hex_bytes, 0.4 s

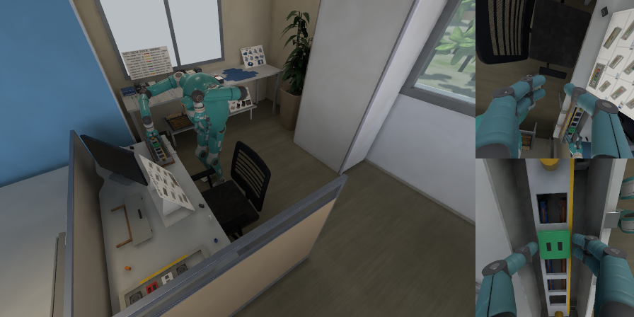R -730 1012 1358, -1 100 1, 85 1 53, 52, tips 0 -35 145, 12 34 146, -12 34 146. L -236 698 1055, 0 100 -1, -75 0 -66, 28, tips 0 23 145, 12 -23 147, -12 -23 147. Base. Camera 1815, -2 66 75, 100 3 0

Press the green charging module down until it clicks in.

800800800800800800C3C8008AA7E98007797F480077A7F4800800800800800800C59800800800800800800800800800800800800
